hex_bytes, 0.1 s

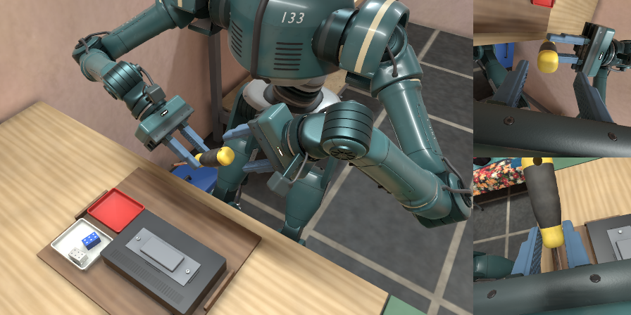R -71 543 523, 71 53 -47, -56 1 -83, 26. L 9 466 465, -65 62 44, -51 -79 35, 56. Base. Camera 773, 0 72 69, 100 0 0

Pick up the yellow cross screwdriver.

800800800800800800FFF7FD7ED8A88008008007D4800800800
